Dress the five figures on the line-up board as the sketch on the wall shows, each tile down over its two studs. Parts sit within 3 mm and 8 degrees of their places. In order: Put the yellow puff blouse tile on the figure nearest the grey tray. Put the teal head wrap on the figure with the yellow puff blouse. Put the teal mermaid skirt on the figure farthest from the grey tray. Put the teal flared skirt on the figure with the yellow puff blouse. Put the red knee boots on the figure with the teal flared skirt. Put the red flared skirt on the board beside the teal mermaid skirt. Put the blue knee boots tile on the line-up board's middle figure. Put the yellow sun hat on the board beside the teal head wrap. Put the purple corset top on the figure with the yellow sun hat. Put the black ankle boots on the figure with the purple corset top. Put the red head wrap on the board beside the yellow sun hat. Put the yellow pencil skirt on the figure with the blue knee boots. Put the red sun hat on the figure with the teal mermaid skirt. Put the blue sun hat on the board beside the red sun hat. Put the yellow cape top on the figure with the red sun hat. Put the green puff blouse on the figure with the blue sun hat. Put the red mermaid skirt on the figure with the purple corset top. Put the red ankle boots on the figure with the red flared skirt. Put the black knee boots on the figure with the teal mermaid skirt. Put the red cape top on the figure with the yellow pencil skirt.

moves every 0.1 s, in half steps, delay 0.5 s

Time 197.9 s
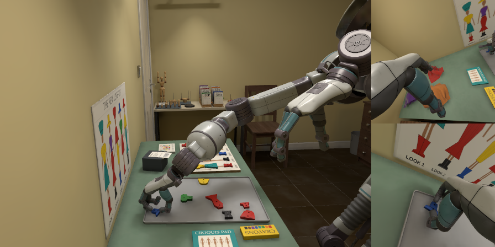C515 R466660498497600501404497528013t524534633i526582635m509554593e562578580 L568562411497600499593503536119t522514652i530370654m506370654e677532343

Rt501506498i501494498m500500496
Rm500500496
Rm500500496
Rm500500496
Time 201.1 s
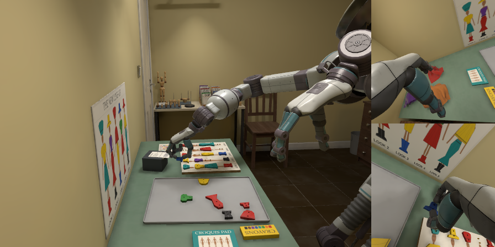C515 R488639587497600500401497511013t524534633i526581635m509555578e599559660 L568562411497600499593503536119t522514652i530370654m506370654e677532343

R510502617500494500500
R506500617500494500500
R506504617500494500500
R504508618500494500500e531486516
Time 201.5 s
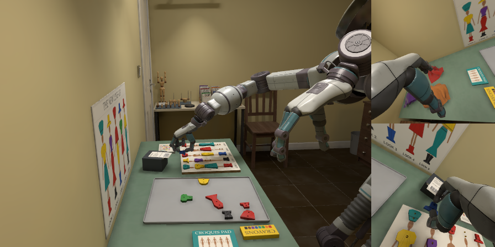C515 R492639614497600500400497507013t524534633i526581635m509555578e615554672 L568561411497600499593503536119t522514652i530370654m506370654e677532343

R503520616498494501500e526490512
R501528610e515498507
R503544590500496500500
R502552565
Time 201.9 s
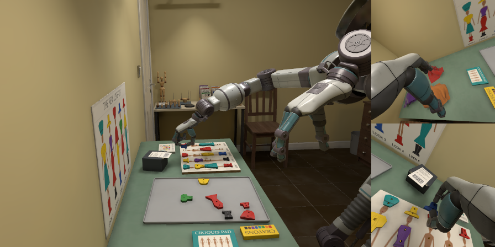C515 R493639637497600500400497502013t524534633i526581635m509555578e624552677 L568562411497600499593503536119t522514652i530370654m506370654e677532343

R499550534
R498540513
R498522501
R500512500
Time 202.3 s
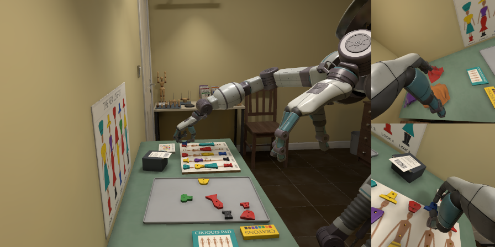C515 R494644657497600499400497500013t524534633i526581635m509555578e627551678 L568562411497600499593503536119t522514652i530370654m506370654e677532343

hold
hold
hold
R500500500500492500500
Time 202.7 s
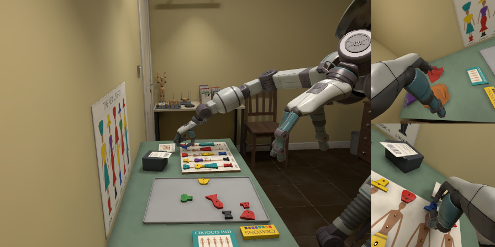C515 R494653664497600499400497498013t524534633i526581635m509555578e626554677 L568562411497600499593503536119t522514652i530370654m506370654e677533343

R498500501500486500500
hold
R498504501
R500506500
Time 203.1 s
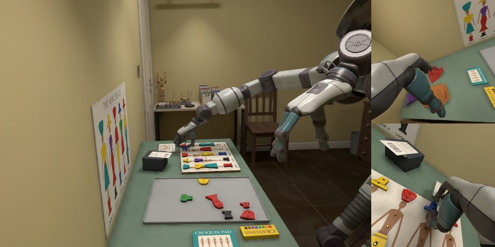C515 R494654664497600500400497498013t524534633i526581635m509555578e626555677 L568562411497600499593503536119t522514652i530370654m506370654e677533343

R500508500
R500510500
R500512500
R500514500
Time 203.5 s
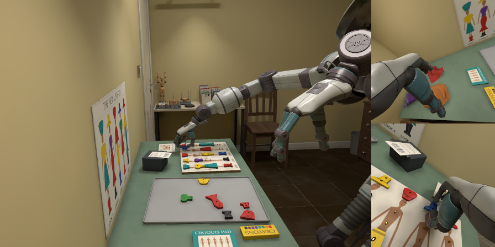C515 R493654664497600500400497492013t524534633i526581635m509555578e625555677 L568562411497600499593503536119t522514652i530370654m506370654e677533343

R500512500
R500508500
hold
hold
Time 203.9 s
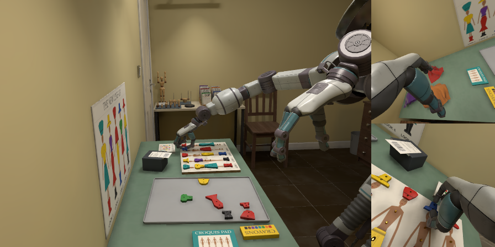C515 R493656664497600500400497492013t524534633i526581635m509555578e625556677 L568562411497600499593503536119t522514652i530370654m506370654e677533343

R500504500t500503499i501497499
Rt500501500i500499500
Rt500499500i500501500
hold
Rt500498500i500502500
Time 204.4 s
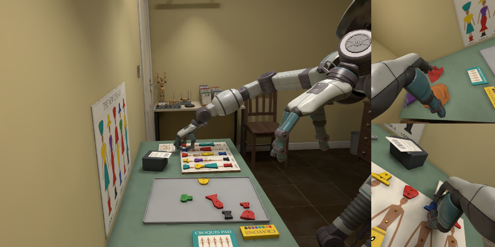C515 R493657664497600500400497492013t524534633i526581635m509555578e624557676 L568562411497600499593503536119t522514652i530370654m506370654e677533343

Rt500498500
Rt500494500i499506500m500500501
Rt500496500m500499507
Rm500498509
Rm500499509
R500494500m500500507
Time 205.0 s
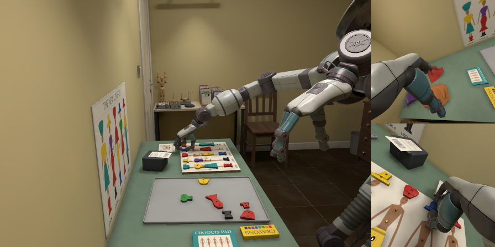C515 R493658664497600500400497492015t524533633i526582635m509555578e624557676 L568562411497600499593503536119t522514652i530370654m506370654e677533343

R500482500m500501505
R502468493t500497500i500504500e506480506
R505460479t500494503i499506503
R510462452m500500501
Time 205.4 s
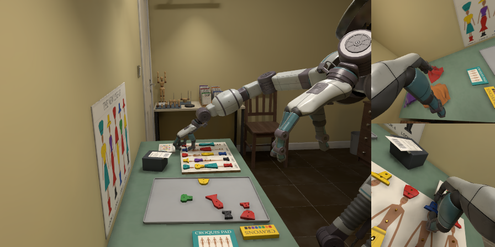C515 R493658664497600500400497492022t524528633i525588635m509554586e624557676 L568562411497600499593503536119t522514652i530370654m506370654e677533343

R519476423500502500500
R523490398500504500500
R526498389500504500500
R527500384499504498500
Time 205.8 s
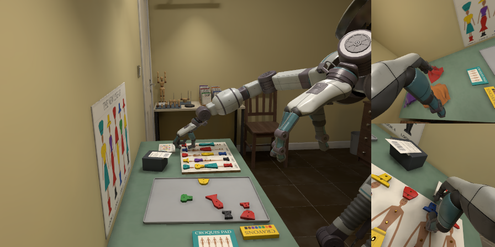C515 R493655663497600500400497493024t524527633i525589635m509554592e625555677 L567562411497600499593503536119t522514652i530370654m506370654e677533343

R527500384499504498500t499500500e487502494
R525500385500504500500
R527500384500504500500
R527502384499504498500
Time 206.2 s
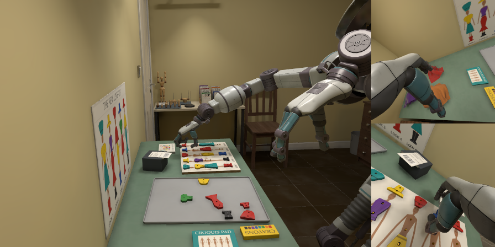C515 R497649650496600500400496494031t524522636i524594638m509554593e628553678 L568562411497600499593503536119t522514652i530370654m506370654e677533343

R527500384499504498500
R527502384500504500500e462520477
R527502384500504500500e459520474
R527502384500504500500e453522470
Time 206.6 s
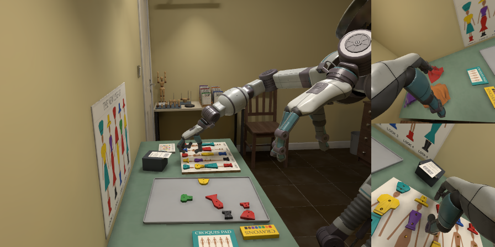C515 R503649624496600500400496497031t523522636i524594638m509554593e625555677 L568562411497600499593503536119t522514652i530370654m506370654e677532343

R527500384500504500500e452526466
R527502384500504500500e448530461
R525502385500504500500e443530454
R524514394499504498500
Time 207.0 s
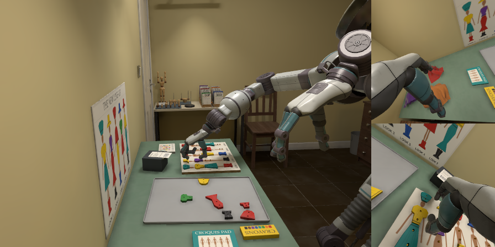C515 R508649604497600500400497500031t523522636i524594638m509554593e621558674 L568562411497600499593503536119t522514652i530370654m506370654e677532343

R521524410
R516534437502502499500
R509534467
R502526489
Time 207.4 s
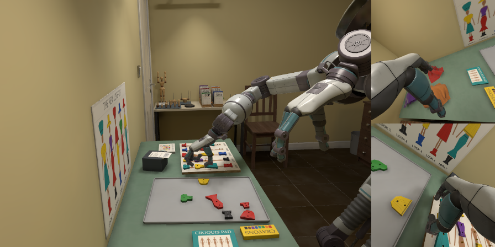C515 R513649581496600500400496503031t523522636i524594638m509554593e612563668 L568561411497600499593503536119t522514652i530370654m506370654e677532343

R500516500
R500506500
hold
R500502500
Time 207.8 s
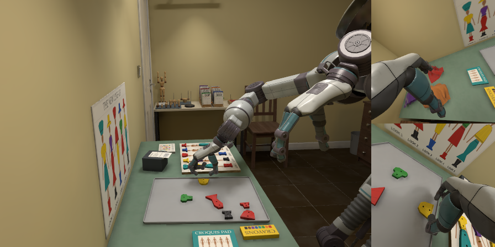C515 R517654562496600501400496506031t523522636i524594638m509554593e602572658 L568562410497600499593503536119t522514652i530370654m506370654e677532343

hold
hold
hold
R499506498
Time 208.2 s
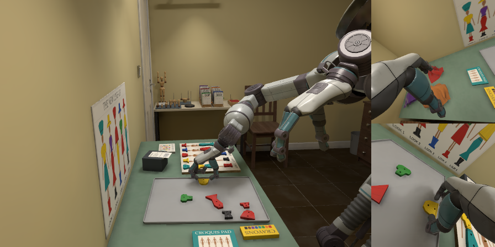C515 R518657561497600501400497506031t523522636i524594638m509554593e602573658 L568562411497600499593503536119t522514652i530370654m506370654e677532343

R497512499e494500496
R499516498
R497516499
R499514498
R500512500t501502497i500499497
R500514500t501502500i500498500
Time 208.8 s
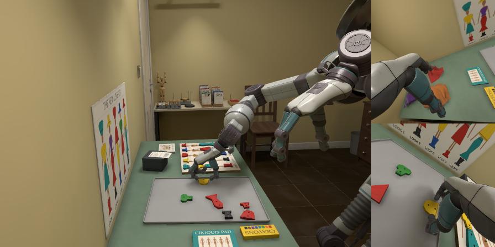C515 R518657561496600501400496506031t523522636i524594638m509554593e602573657 L568562411497600499593503536119t522514652i530370654m506370654e677532343

R500516500t501505499i501496499m500500497
Rt501506499i501494499m500499496
Rm500500496
R503512501499500498500t501506498i501494497m500500496
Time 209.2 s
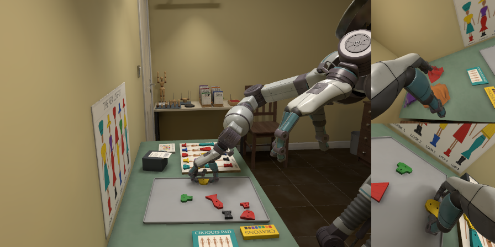C515 R517660561496600501400496506031t523522636i524594638m509554593e601574657 L568561411497600499593503536119t522514652i530370654m506370654e677533343

Rt501507499i501494498m500500496
hold
Rm500500496
hold
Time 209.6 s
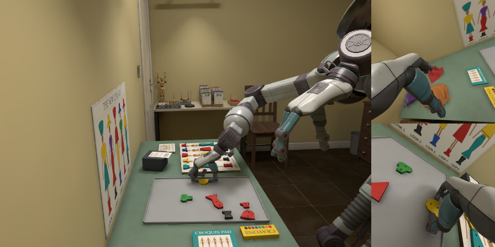C515 R517661561496600500400496506026t524526634i525591636m509554590e601574656 L568562411497600499593503536119t522514652i530370654m506370654e677533343

Rm500500496
R500508500
R500498500m500501497
R501486502
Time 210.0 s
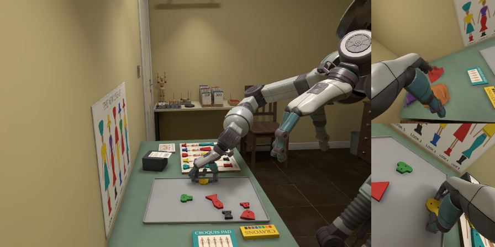C515 R517661561497600500400497506025t524527633i525590634m509554585e601574656 L568562411497600499593503536119t522514652i530370654m506370654e677533343

R501466510501504502500
R500450523501508502500e508472516
R497450552500518500500e518466526
R495458580500528500500e529468534
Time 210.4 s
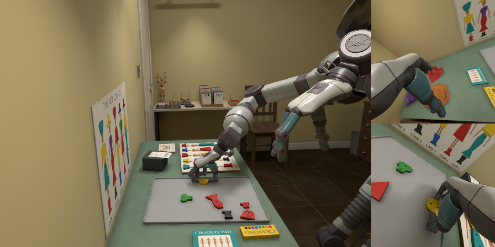C515 R517661561497600500400497506025t524527633i525590634m509554581e601574656 L568562411497600499593503536119t522514652i530370654m506370654e677533343

R497474603499536498500e538478535
R495484612500538500500e543482536
R495492617502540499500e541484532
R497500616502540499500e537486527
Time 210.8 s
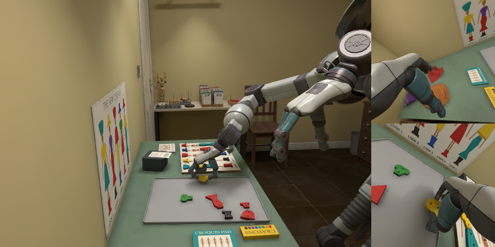C515 R517654564496600500401496509025t524527634i525590635m509555579e603570660 L568562411497600499593503536119t522514652i530370654m506370654e677532343

R496500614502540499500e535486526
R496500614500540500500e531486523
R496500614500540500500e528488520
R494500615502540499500e525488517
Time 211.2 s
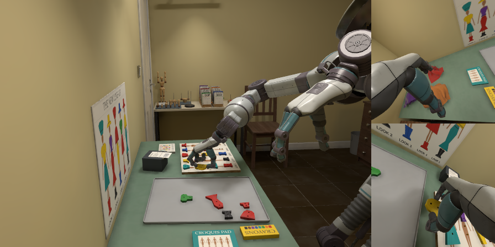C515 R516649581497600500405497530025t524527634i525590635m509555579e609566665 L568562411497600499593503536119t522514652i530370654m506370654e677532343

R495500617502540499500e522490513
R494500615502540499500e522490513
R496500614502538499500e519492510
R496500614502538499500e516494509
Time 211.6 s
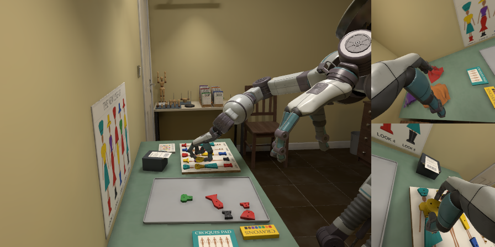C515 R515649607497600501418497558025t524527634i525590635m509555579e618563672 L568562411497600499593503536119t522514652i530370654m506370654e677533343

R494498615500540500500e511494507
R494500615500540500500e506496504
R494498615503540501500e503494503
R496500614502540499500
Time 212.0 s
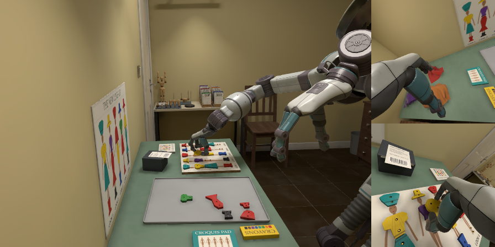C515 R514649628498600501435498576025t524527634i525590635m509555579e622561674 L568562411497600499593503536119t522514652i530370654m506370654e677532343

R496498614502540499500
R495500612502538499500
R495508599503532501500
R497516580503526501500e484506491
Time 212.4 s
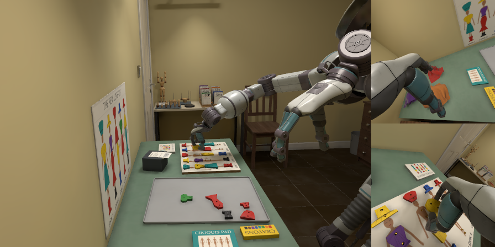C515 R513649651499600501458499591025t524527634i525590635m509555579e624560676 L568562411497600499593503536119t522514652i530370654m506370654e677532343

R499524549503518501500
R497526522
R499522504
R500510500
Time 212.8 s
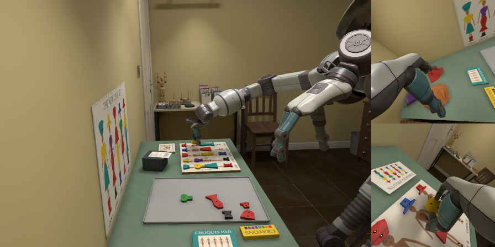C515 R512649673500600502484498599025t524527634i525590635m509555579e624560675 L568562411497600499593503536119t522514652i530370654m506370654e677533343

hold
R502502499500500500500
hold
hold
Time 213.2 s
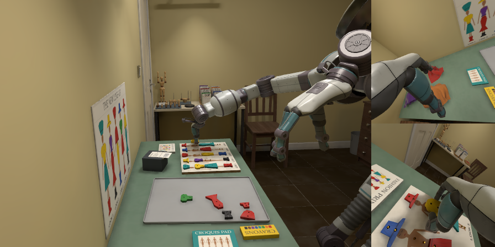C515 R512654685500600502498498600025t524527634i525590635m509555579e621562673 L568562411497600499593503536119t522514652i530370654m506370654e677532343

hold
R497502499500498500500
R496504499500496500500
R496506499
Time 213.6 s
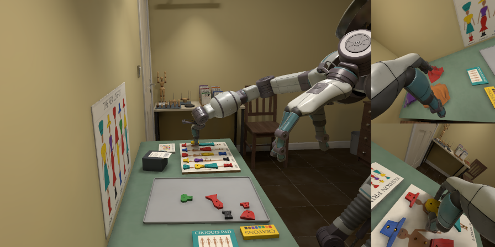C515 R512655685500600502498498600025t524527634i525590635m509555579e621562673 L568562411497600499593503536119t522514652i530370654m506370654e677532343

hold
R500506500
R500508500
R500510500
R499510498
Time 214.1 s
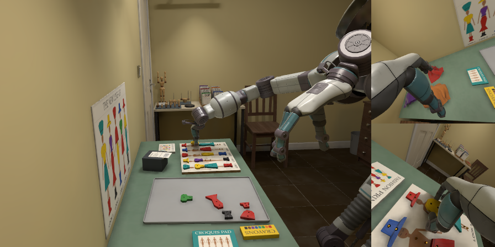C515 R511655685500600502496498600025t524527634i525590635m509555579e621563673 L568562411497600499593503536119t522514652i530370654m506370654e677532343

R499512498
R499514498
R500510500
Rt500506497i501494499m500501499
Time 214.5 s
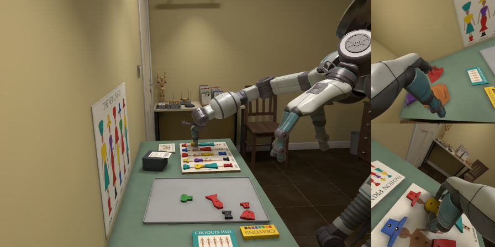C515 R511657685500600502496498600025t524527634i525590635m509555579e621563673 L568562411497600499593503536119t522514652i530370654m506370654e677532343

hold
hold
hold
Rt500505499i500496500
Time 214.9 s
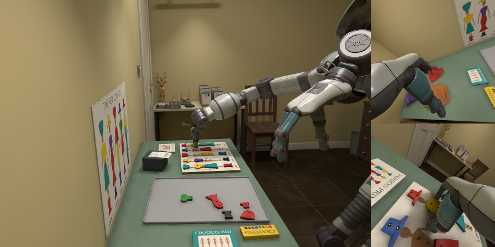C515 R511659685500600502496498600025t524527633i525590635m509555579e620564672 L568562411497600499593503536119t522514652i530370654m506370654e677532343

Rt500502500i500498500
Rt500499500i500501500
hold
Rt500499500i500501500
Rt500498500i500501501
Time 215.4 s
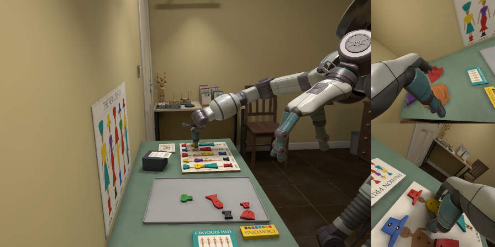C515 R511659685500600502496498600025t524527633i525590635m509556578e620564672 L568562411497600499593503536119t522514652i530370654m506370654e677532343

Rt500496502i499503504
Ri499504505
Ri499505505
Ri499505504
R501506502i499505503
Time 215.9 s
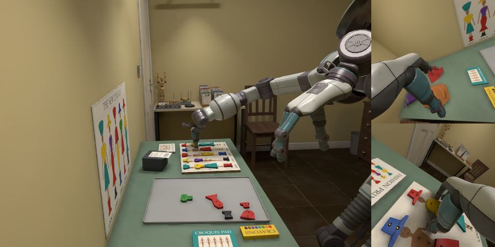C515 R511659685500600502496498600027t524526633i525591635m509556578e620564672 L568562411497600499593503536119t522514652i530370654m506370654e677532343

R501498502t500501500i499506503
R500484500t500502498i499504501m500498515
R499468490497494499500t500505499i499502500
R497456473499484498500
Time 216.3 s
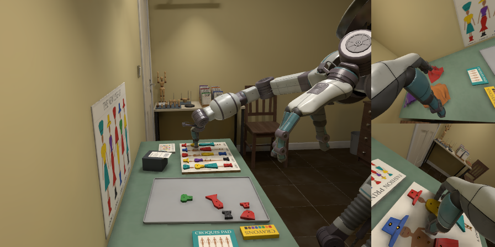C515 R511658685499600503496497600031t524523635i525592638m509556578e620564672 L568562410497600499593503536119t522514652i530370654m506370654e677532343

R496460440500468500500t500503500e518474515
R494472411500452500500
R493486390500442500500
R491496384500438500500t500496501i500499500
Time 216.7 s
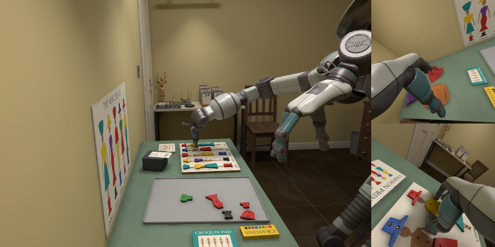C515 R511657685500600503496497600031t524523634i524596640m509555582e621564673 L568562411497600499593503536119t522514652i530370654m506370654e677532343

R492502382497436499500t500498501i501496499m500500498
R491502380497436499500t500497500i501498498m500501500e506494504
R492500382498438501500t500502499i501496496e501492502
R489500381498436501500t500503499m500500501e497498499
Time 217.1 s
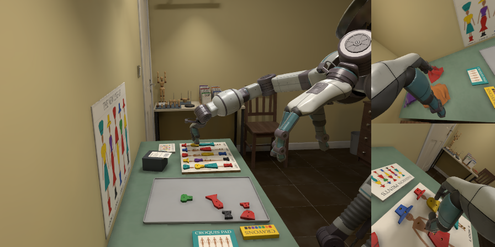C515 R510649671499600503471497596027t524527634i523596639m509554593e625559676 L568562410497600499593503536119t522514652i530370654m506370654e677532343

R490502383498436501500i500497498e495502498
R492504382496436499500i500496500e490502495
R492502382496436501500i500499500e485502493
R489498381496436501500t500502499i500498499m500500499e479502488
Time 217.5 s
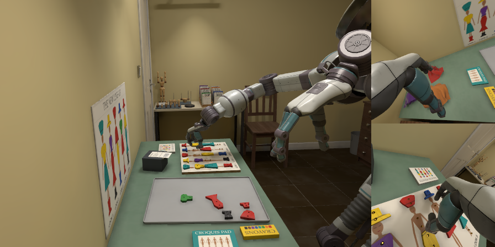C515 R509649648499600503433497574028t524525634i524593638m509555592e626559677 L568562411497600499593503536119t522514652i530370654m506370654e677533343

R489502381498436501500t500500499i500498500m499500500e471506485
R489500381498436501500t500501500i500499500m499500500e466502482
R489502381497436499500t500501500i500498500m500500499
R490500383497436499500t500500501i500499500m501500500
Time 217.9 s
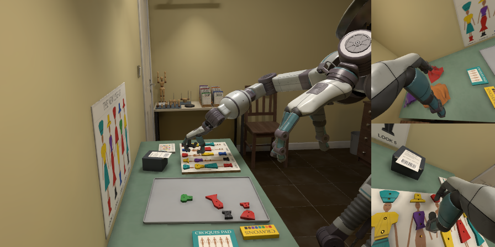C515 R507649624498600502408497539023t524528633i525588635m509554593e624559676 L568562411497600499593503536119t522514652i530370654m506370654e677532343

R489500381497436499500
R489502381496436501500t500503499i500497499m500500499e440494464
R487500381496438501500t500501500i500499500m500500501e431488457
R488500383497438499500t500501500i500501500m500500501
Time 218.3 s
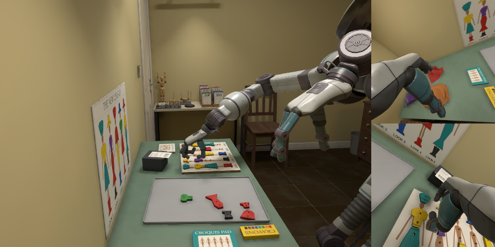C515 R505649601497600501400497496021t524529633i525587635m508554593e617560672 L568562411497600499593503536119t522514652i530370654m506370654e677532343

R487500381497436499500m500500501
R487500381497436499500i500501500
R487500381497436499500
R489500381497436499500e428526417
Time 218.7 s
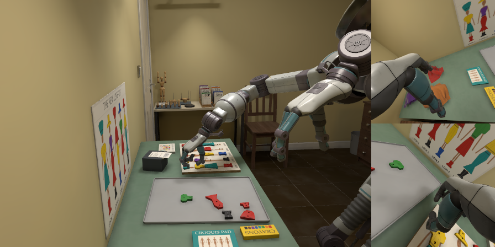C515 R504649577496600499412496453018t524531633i525584635m509554592e605559665 L568562411497600499593503536119t522514652i530370654m506370654e677533343

R489502381500436500500e429534409
R490504383500438500500e433538403
R491518399500446500500e443542406
R493528420500458500500e457540416
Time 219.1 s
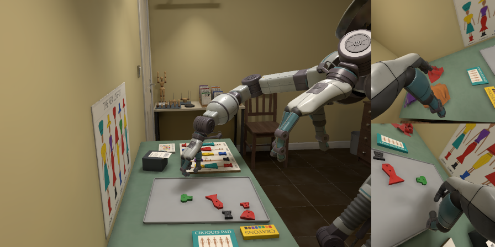C515 R502649556497600498435497424019t524531633i525586635m509554593e594559656 L568562411497600499593503536119t522514652i530370654m506370654e677533343

R496532453500474500500e475532443
R499530479e489522468
R501522497e499512490
R498510501498500501500e501506497
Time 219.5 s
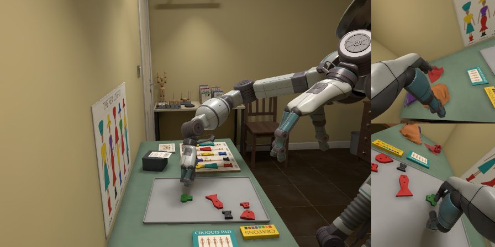C515 R500650530499600497479497402019t524531633i525586635m509554593e577567633 L568562411497600499593503536119t522514652i530370654m506370654e677533343

R500504500
hold
hold
hold
